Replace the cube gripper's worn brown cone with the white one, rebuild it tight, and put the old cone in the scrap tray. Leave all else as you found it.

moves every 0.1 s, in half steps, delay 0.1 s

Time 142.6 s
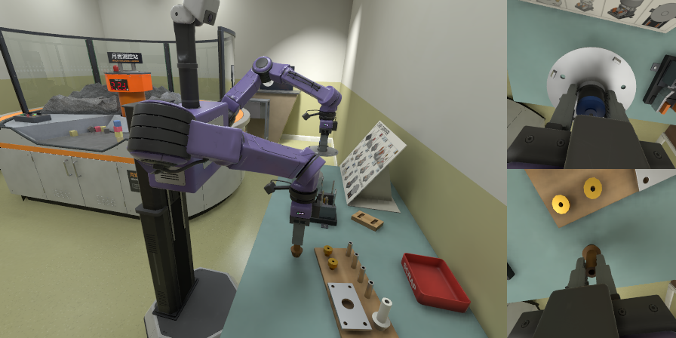C524 R531614382500600500477500403017e465529341 L575587504500600500477500403043e509508549

R497510501
hold
hold
hold
R500502500500500500517
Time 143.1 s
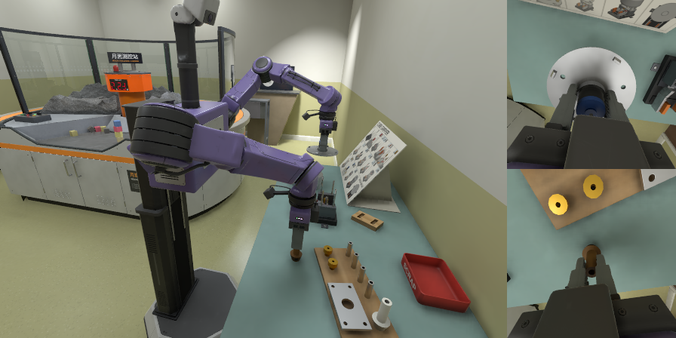C524 R531617382500600500477500403017e465529341 L575587504500600500477500403043e509508549

hold
hold
hold
R498492499
R498460499e488492497
R503430495e479482498
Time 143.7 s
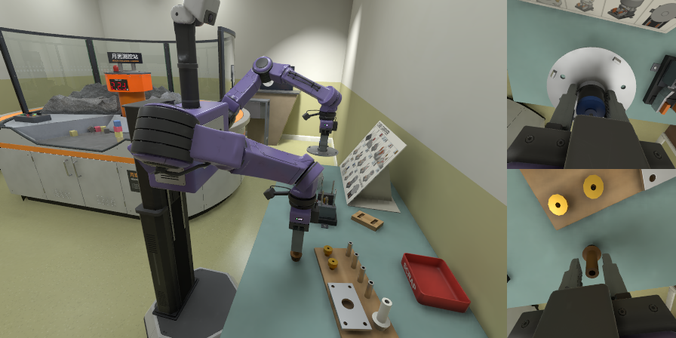C524 R531617382500600500477500403034e465529341 L575587504500600500477500403043e509508549

R523428470e486486500
R543450440e499496502
R559474419e513508502
R567488410e519512503
R569496409e529516507
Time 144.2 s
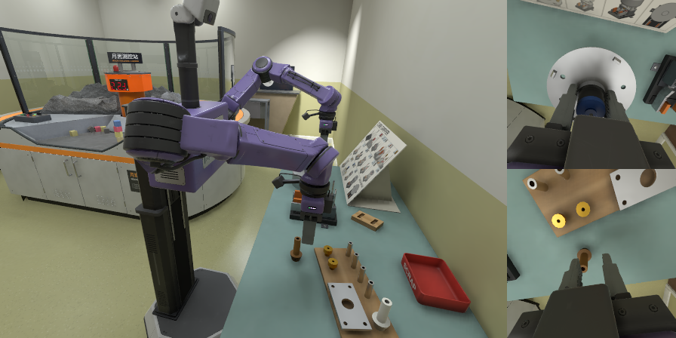C524 R538605374500600500478500403034e463528341 L575587504500600500477500403043e509508549

R566496409e534516511
R565494411e537518513
R567494410e544522517
R569498409
R569500409
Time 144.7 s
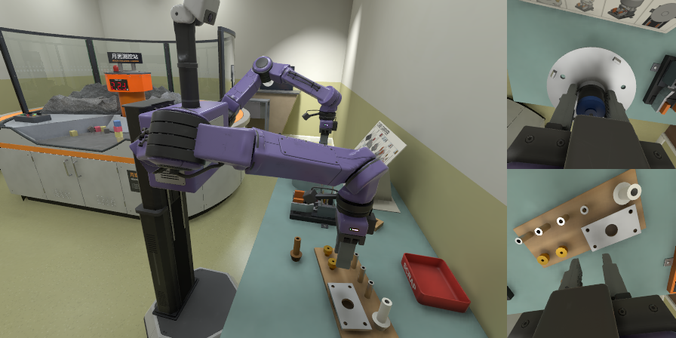C524 R553603353500600501478500403034e471532343 L575587504500600500477500403043e509508549

R569502409
R564504415498500499500
R543504442
hold
hold
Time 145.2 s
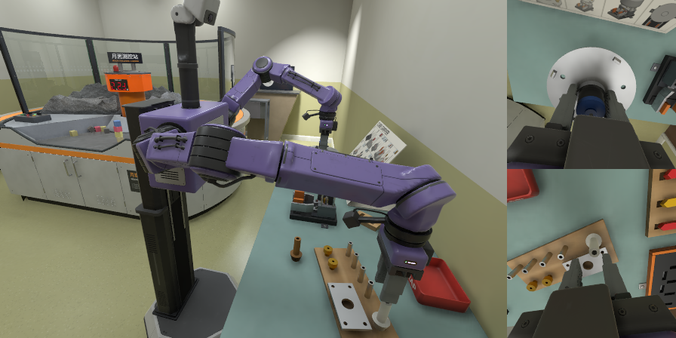C524 R567604334499600501478501403034e485540352 L575587504500600500477500403043e509508549

R498500499
hold
R500504500
R501518498
R498536499
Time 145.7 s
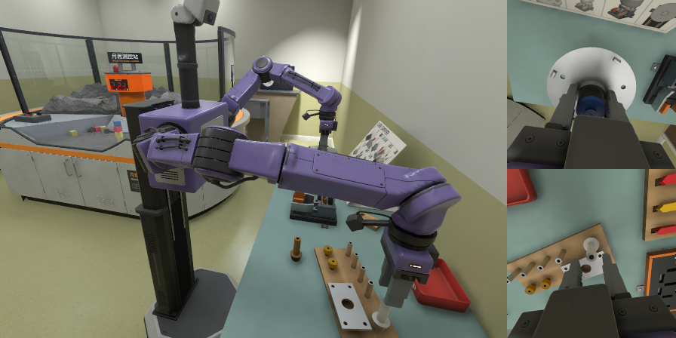C524 R568604333500600500478500403034e486540352 L575587504500600500477500403043e509508549

R498550499
R498554499
R498540499
hold
hold
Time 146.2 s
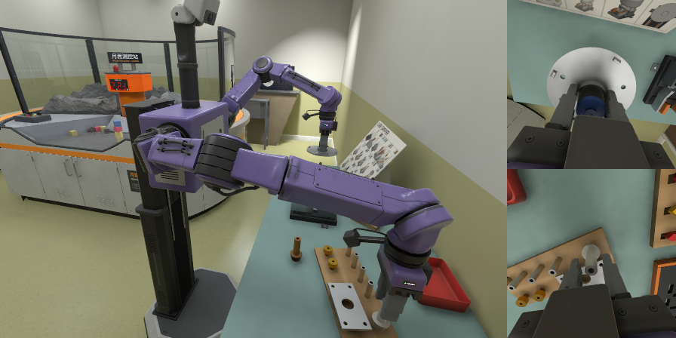C524 R567614333500600500478500403034e487544352 L575587504500600500477500403043e509508549

hold
hold
hold
R500500500500500500466
hold
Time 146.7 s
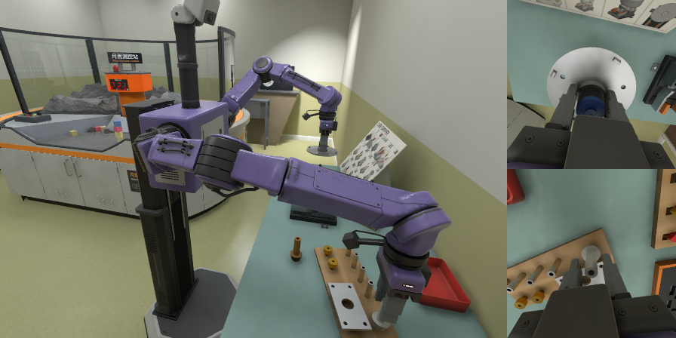C524 R567614333500600500478500403034e487544352 L575587504500600500477500403043e509508549

hold
hold
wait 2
R500462500e495492497
R499426504
R498404528
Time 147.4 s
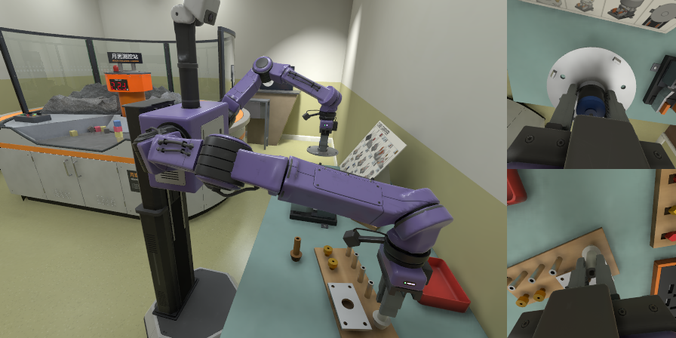C524 R568611333500600500478500403016e487544352 L576587504500600500477500403043e509508549

R496412560
R496434592
R497454609
R496468618e496464514
R495472619e499466519
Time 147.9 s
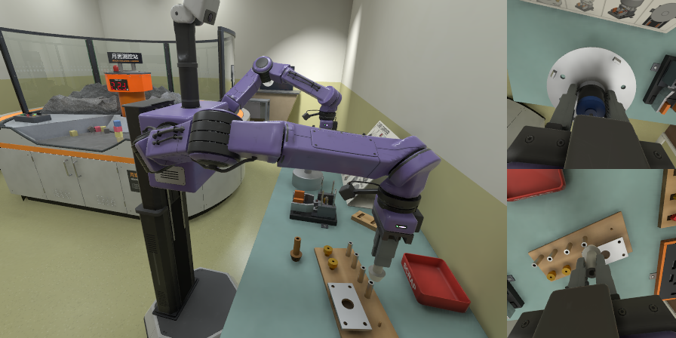C524 R567595350500600499477499403016e484533353 L575587504500600500477500403043e509508549

R495472622e505468525
R496470620e510468531
R496470620e513470535
R496472620e515472539
R496472620e516474544
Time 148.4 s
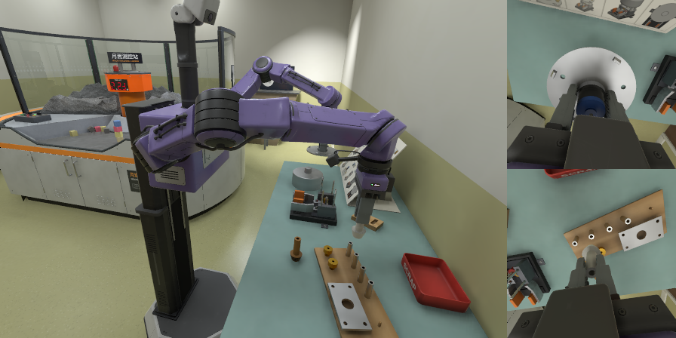C524 R567589377500600499477499403016e485526358 L575587504500600500477500403043e509508549

R496472620e519474551
R496472620e519476554
R496472620e520478557
R495472619e521482562
R496472618e520484567
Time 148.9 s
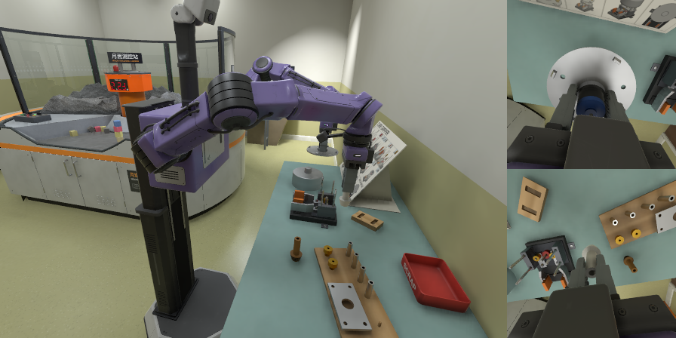C524 R567582404500600499477499403016e489520370 L575587504500600500477500403043e509508549

R496478620e521488569
R497490619e522494571
R497522609e524506564
R498554593e525520553
R498586568e526532537
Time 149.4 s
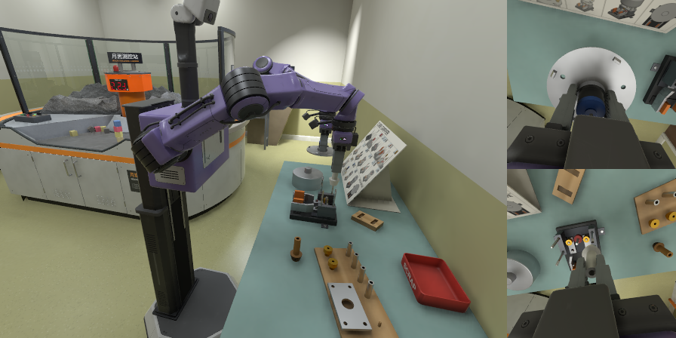C524 R566582431500600499478499403016e495518386 L575587504500600500477500403043e509508549

R499598545e523536523
R499572523e515526510
R499536509
hold
hold
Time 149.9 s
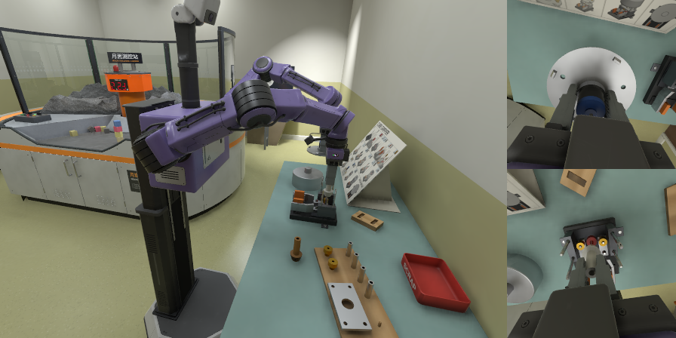C524 R566597439500600500478500403016e499524391 L576587504500600500477500403043e509508549

hold
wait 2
R498506499
R498512499
R498516499
R498516499
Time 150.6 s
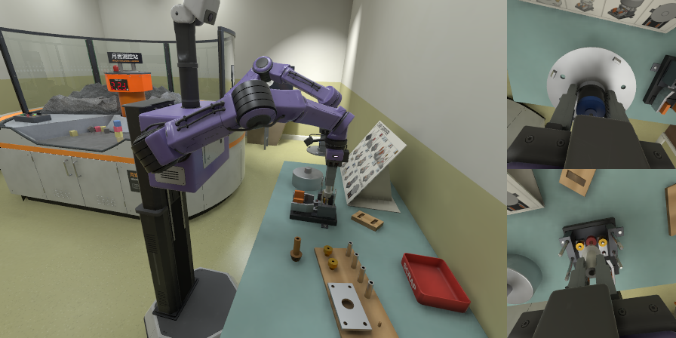C524 R566598439500600500478500403016e499524391 L575587504500600500477500403043e509508549

R498512499
hold
hold
hold
hold
hold
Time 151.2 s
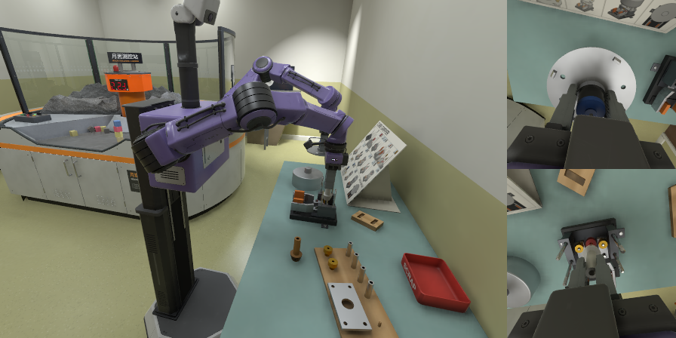C524 R566600439500600500478500403016e500525391 L575587504500600500477500403043e509508549

R499518502
R499536502
R500542500
R500532500
R498516499
hold
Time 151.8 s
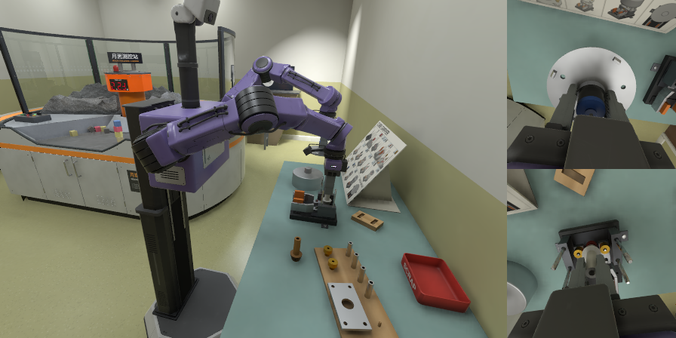C524 R566606439500600500478500403016e501527392 L575587504500600500477500403043e509508549

hold
hold
hold
R500500500500500500518
hold
hold
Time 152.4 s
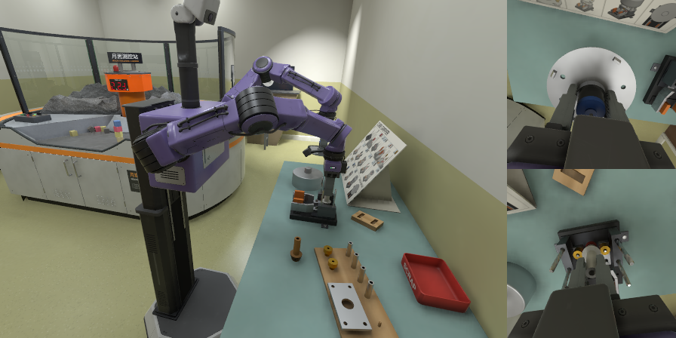C524 R566607439500600500478500403025e501527392 L575587504500600500477500403043e509508549

hold
R498480499
R498444499e490482493
R497416483500488500540
R494410452500464500540
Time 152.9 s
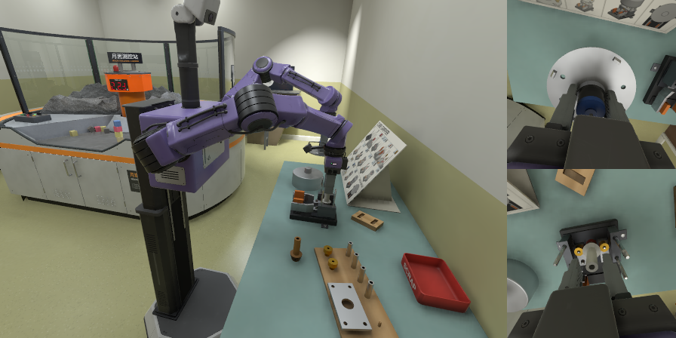C524 R566601439500600500478500402035e500526391 L575587504500600500477500403043e509508549

R490432418500446500527
R488462393500438500500e470496408
R485490379500436500500e470512401
R484506373499436502500e469522402
R484516373499436502500e466528407
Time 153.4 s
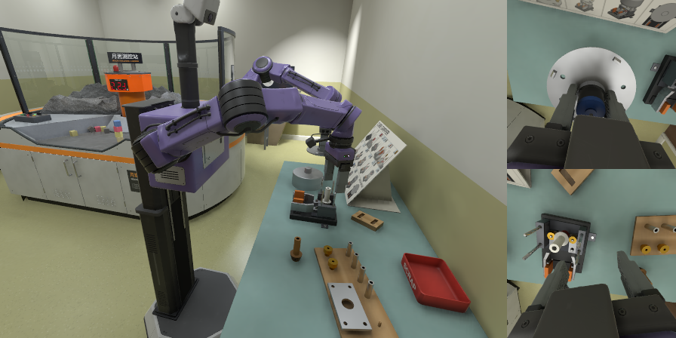C524 R564591419501600500520500402076e494523376 L575587504500600500477500403043e509508549

R483524378499438502500e465536412
R483532378499438502500
R483536378500438500500
R483536378500438500500
R485536379500438500500e459544439
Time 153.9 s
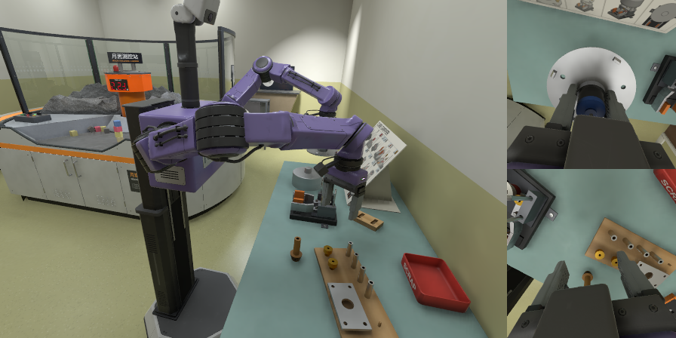C524 R560597391500600501564500423076e486530356 L575587504500600500477500403043e509508549

R484534381497438501500e460548444
R484534381497438501500e463550451
R485534379498438499500
R485534379500438500500
R485534379500438500500
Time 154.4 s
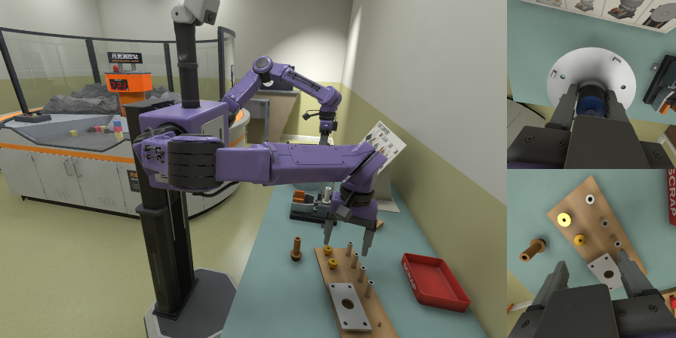C524 R556605364500600500593500463076e476541343 L575587504500600500477500403043e509508549

R484534381498438499500
R487528402498450499500
R492516444498470499500
hold
hold
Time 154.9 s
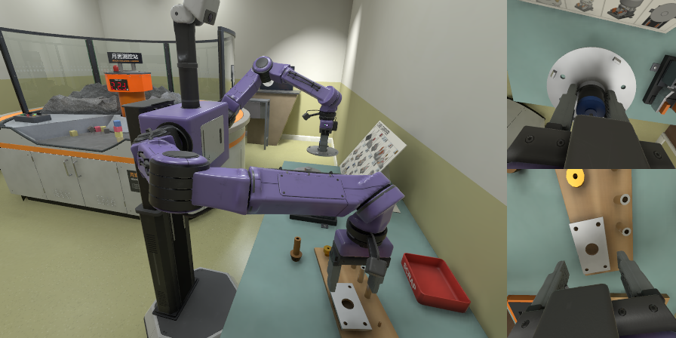C524 R554611343500600501600500500076e470547338 L575587503500600500477500403043e509508549

hold
hold
hold
R500526500e503514499
R502554501e507528500
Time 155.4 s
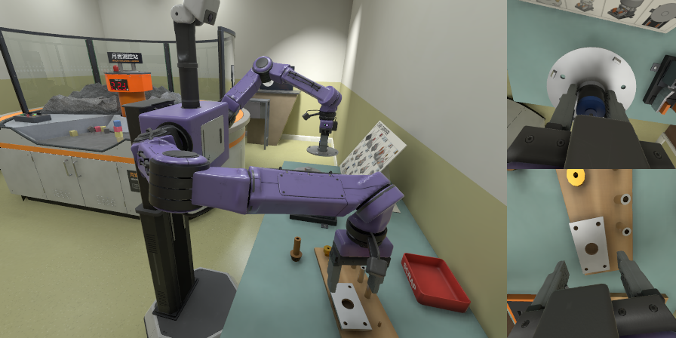C524 R554611343500600500600500500076e470547338 L575587504500600500477500403043e509508549

R500578500
R500580500
R497556501500500500500
R497526501
hold
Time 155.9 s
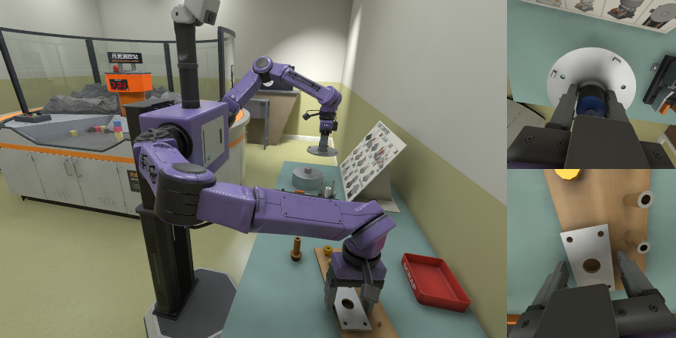C524 R554626343500600500600500500076e472553338 L575587504500600500477500403043e509508549

hold
R500500500
R500500500500500500460
R500500500500500500460
R500500500500500500460
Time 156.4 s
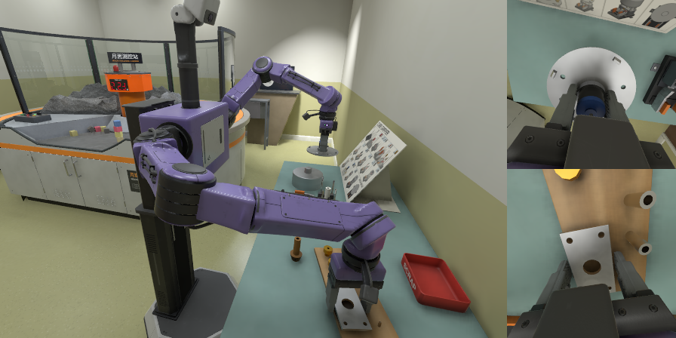C524 R554626343500600500600500500059e472553338 L575587504500600500477500403043e509508549

R500500500500500500490
R500500500500500500490
R500500500500500500490
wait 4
R498466499
R498434499
R500410500
R499410509e493472500
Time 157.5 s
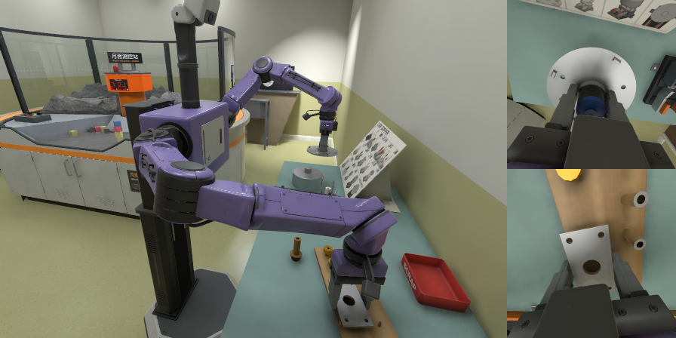C524 R554621343500600500600500500060e471551338 L576587504500600500477500403043e509508549

R503426543500504500500
R509446580500506500500
R512460607500508500500
R514466615499508502500
R513470617502508501500e538478530
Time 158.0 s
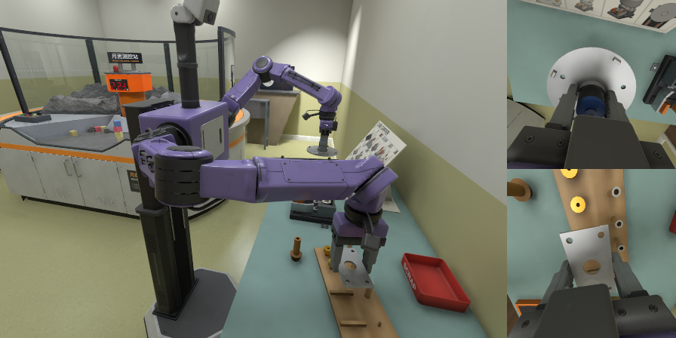C524 R555606354501600500600499497060e472544340 L575587503500600500477500403043e509508549

R513470617502508501500e540482534
R513470617502508501500
R513470617500506500500
R513468617500506500500
R513470617501508498500e542474552
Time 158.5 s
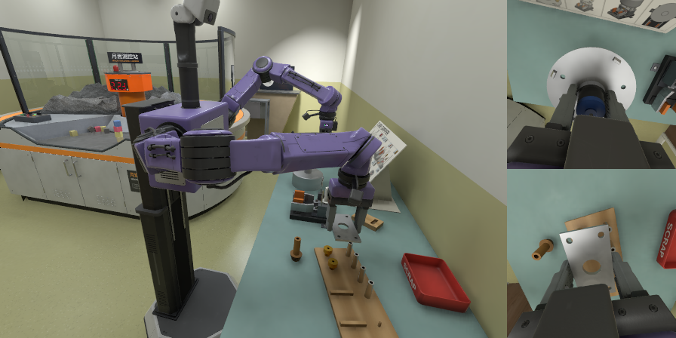C524 R559599381499600500600500490060e482538349 L575587504500600500477500403043e509508549

R513470617501508498500e543478558
R511470616501508498500e542480562
R513472617500508500500
R513476617500508500500
R513484620500508500500
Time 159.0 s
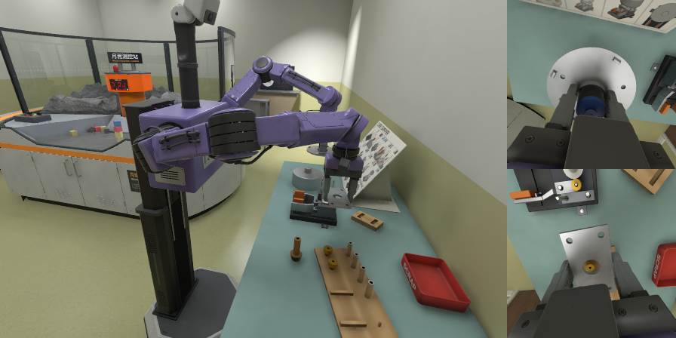C524 R563592410500600499599500483060e494531366 L575587504500600500477500403043e509508549

R513494620501508498500e538496583
R512504619501508498500e537506585
R510514610503506499500
R507512575503504499500
R503506536
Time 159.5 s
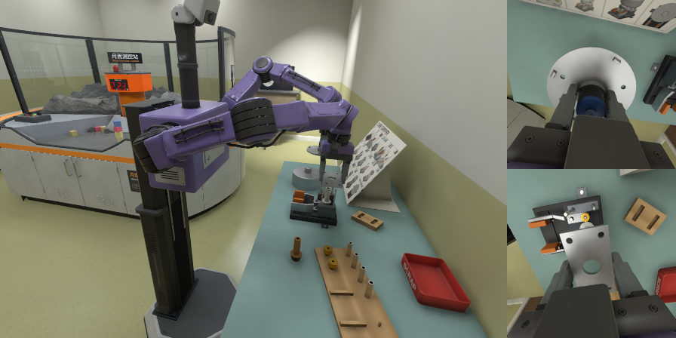C524 R566592434499600500598501478060e500531382 L575587504500600500477500403043e509508549

hold
hold
hold
hold
hold
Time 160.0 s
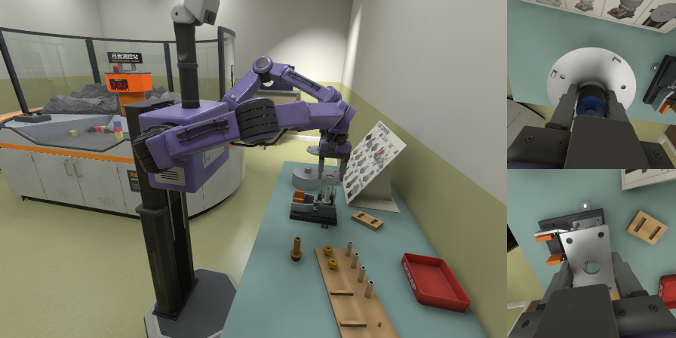C524 R566592439500600501597500477060e502532385 L575587504500600500477500403043e509508549

R500516500498500499500
R498532499
R498536499
R498528499
R500516500
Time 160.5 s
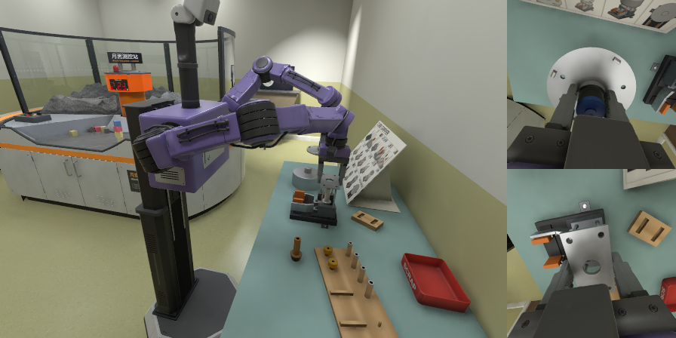C524 R566597439500600500597500477060e502533385 L575587504500600500477500403043e509508549

hold
hold
R498498499
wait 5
R498498499
hold
hold
R497520501
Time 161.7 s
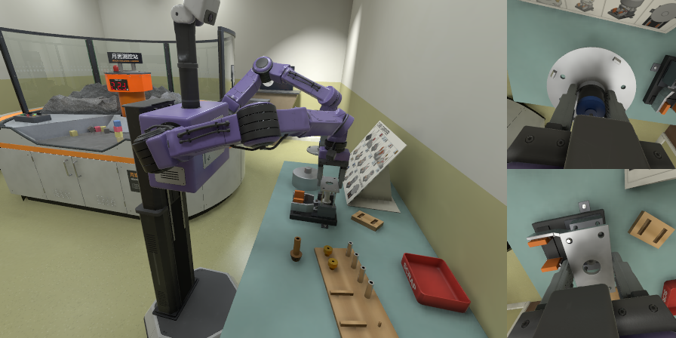C524 R566599439500600500597500477060e502534385 L575587504500600500477500403043e509508549

R497544501e508526496
R498562499
R500564500
R498554499
R497542501500500500500
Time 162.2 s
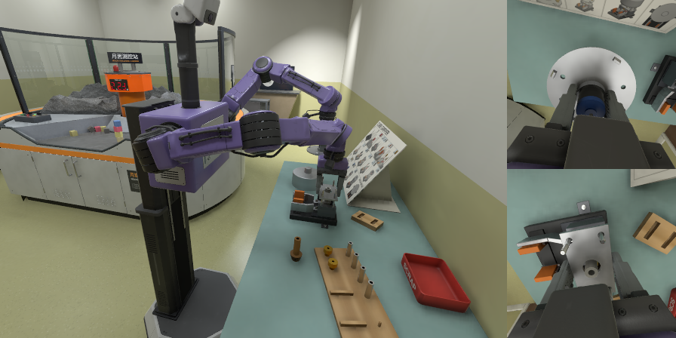C524 R566609439500600500597500477060e504539384 L575587504500600500477500403043e509508549

R498522499
hold
hold
hold
R500500500500500500516
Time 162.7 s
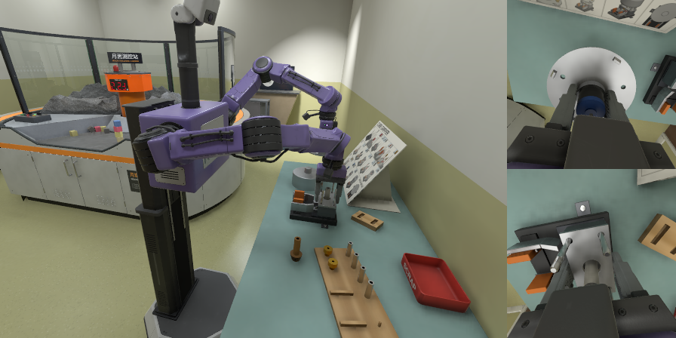C524 R566614439500600500597500477060e504541385 L575587504500600500477500403043e509508549

hold
hold
R497500501
R497492501
R498456499
R500414500e491466499
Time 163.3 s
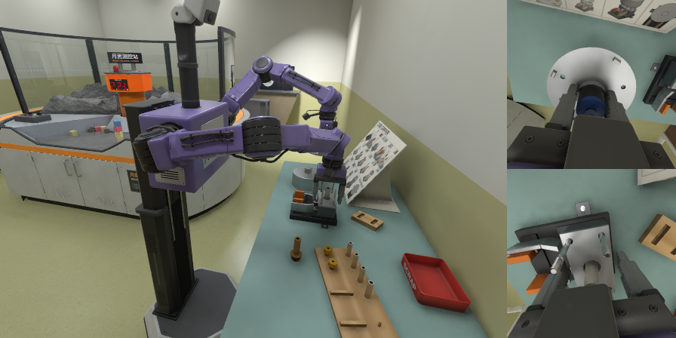C524 R566614439500600500597500477076e504541385 L575587504500600500477500403043e509508549

R500386500
R497384493500504500460
R500410457500522500460
R502444415500542500460e474466453
R503478384499556502490e472480438
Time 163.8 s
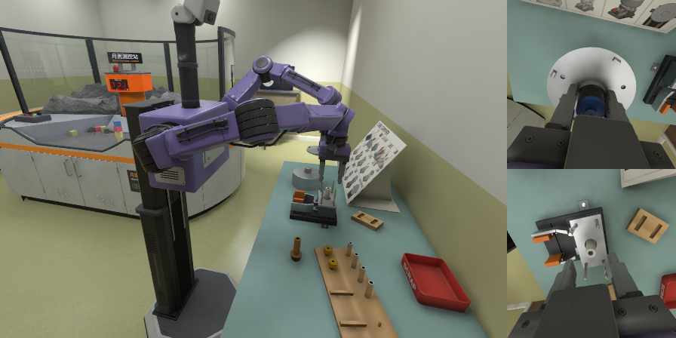C524 R566593437501600500596499473036e501531384 L575587504500600500477500403043e509508549

R503498374499562502500e470490434
R504510375500562500500
R503518377500562500500
R505526378500562500500
R504532380500562500500e476510450
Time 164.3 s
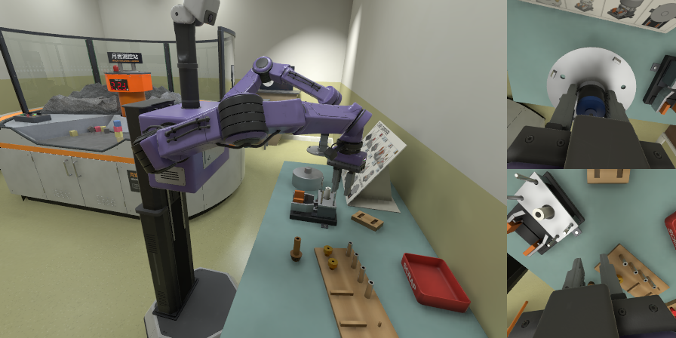C524 R567591410500600500574500433026e494528369 L575587504500600500477500403043e509508549

R504538380500562500500e477516451
R504540380500562500500e479518457
R504540380500562500500e481518463
R503540381500560500500e485520468
R503538381500560500500e487520472
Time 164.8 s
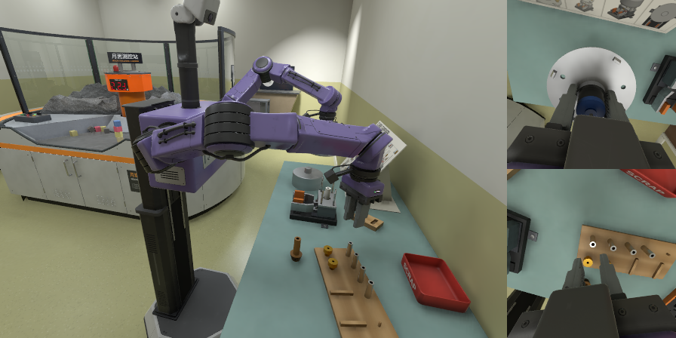C524 R568600382500600500533500406026e488531359 L575587504500600500477500403043e509508549

R503538381500560500500e491522477
R504540380498562499500e498526482
R504538387498558499500e500528486
R502524422498540499500
R500510464
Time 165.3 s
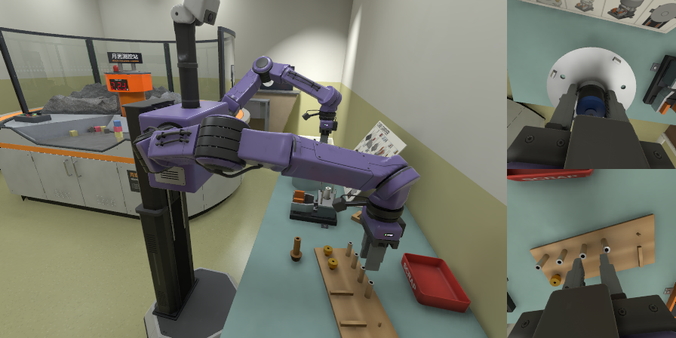C524 R569609355500600500486500401026e486537354 L575587504500600500477500403043e509508549

hold
hold
hold
R500518500
R500536500
